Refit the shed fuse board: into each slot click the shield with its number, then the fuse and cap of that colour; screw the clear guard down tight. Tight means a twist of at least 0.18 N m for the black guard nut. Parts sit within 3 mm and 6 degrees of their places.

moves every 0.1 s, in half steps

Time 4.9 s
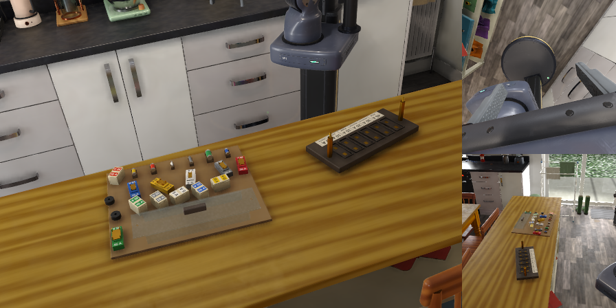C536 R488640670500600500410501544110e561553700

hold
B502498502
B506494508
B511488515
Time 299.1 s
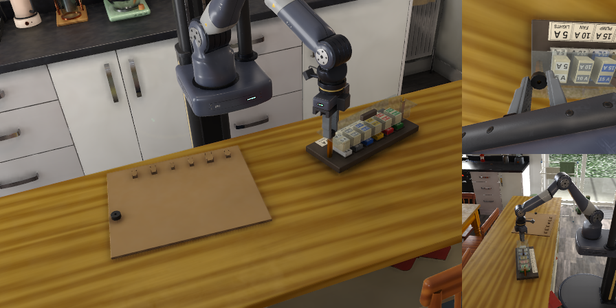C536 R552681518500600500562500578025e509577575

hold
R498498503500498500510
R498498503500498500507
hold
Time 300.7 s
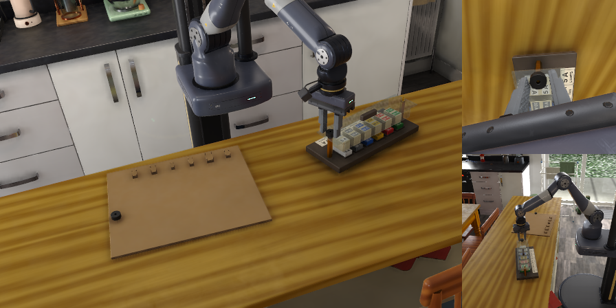C536 R552681518500600500422500562032e509578575

R499498502500392500500
R497498501500392500500
R497498501500394500500
R497498501500392500500
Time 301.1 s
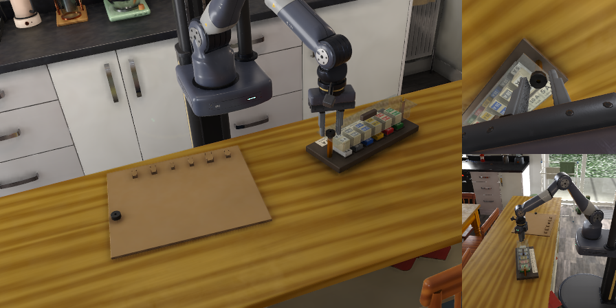C536 R552681518500600500401500485032e509577575

R499498502500392500500
R499498502500392500500
R497498501500394500500
R496498502499392502500
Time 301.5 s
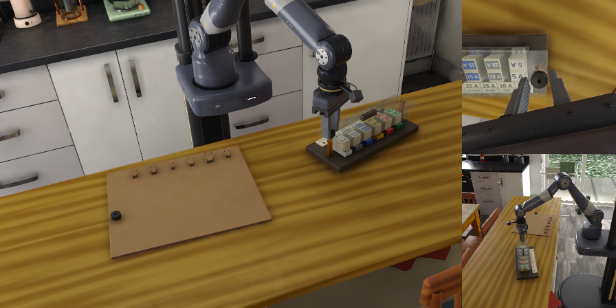C536 R552681518500600500443500418032e509577575

R496498502499392502500
R499498502500394500500
R497498501500392500500
R497500501500392500500
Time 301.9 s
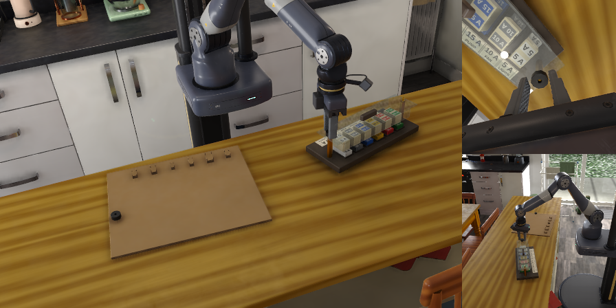C536 R552681518500600500522500402032e509577575

R499498502500392500500
R499498502500392500500
R497498501499392502500
R497498501499392502500
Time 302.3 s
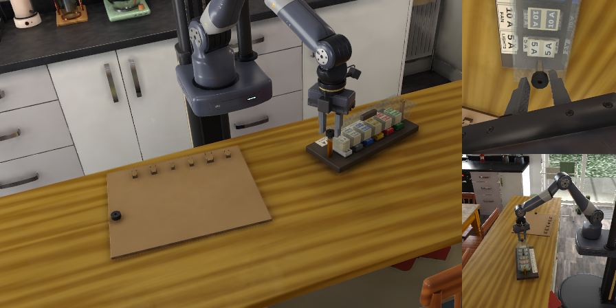C536 R552681518500600500586500450032e509577575

R499498502500392500500
R499498502500396500500
R497498501500416500500
R497498501500440500500
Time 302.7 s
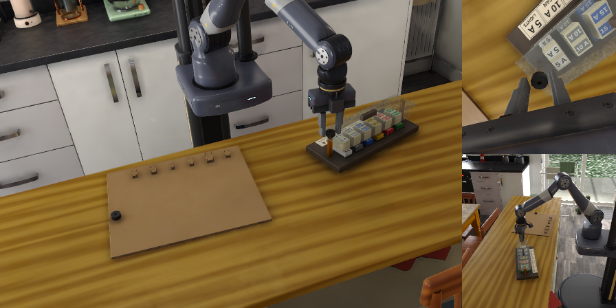C536 R552681518500600500597500522032e509577575

R497500501500468500500
R499500502500490500500
hold
R497498501500500500468
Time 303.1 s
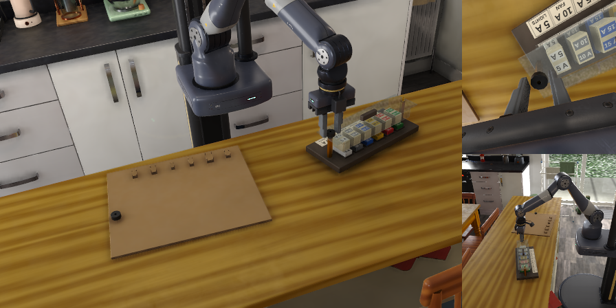C536 R552681518500600500593500536032e509578575

hold
hold
R496498502
R496498502500504500500
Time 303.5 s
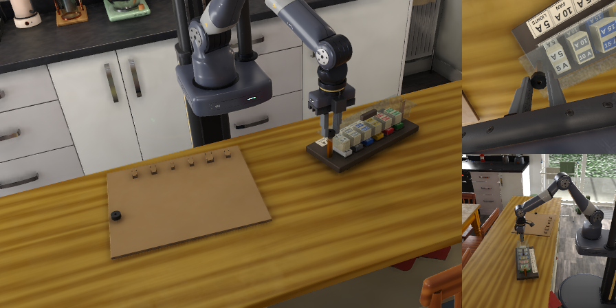C536 R552681518500600500593500537023e509578575

R496498502500524500500
R496498502500548500500
R496498502500574500500
R496498502498596499500
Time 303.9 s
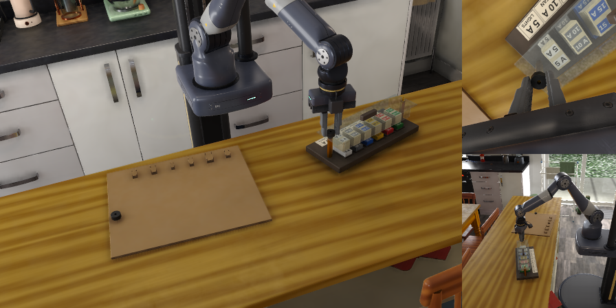C536 R552681518500600500600500503023e509578575

R496498502498606499500
R496498502501606498500
R496498502499608497500
R496498502498610499500
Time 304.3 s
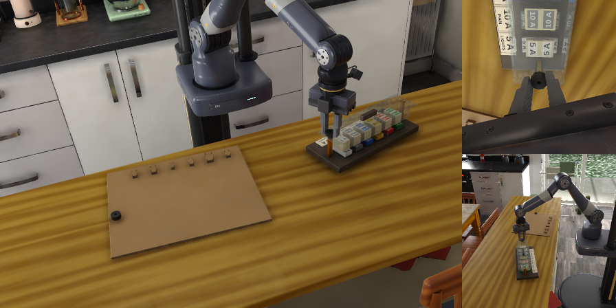C536 R552681518500600500571500430023e509578575

R496498502500608500500
R496498502500608500500
R496498502500608500500
R495498504500604500500
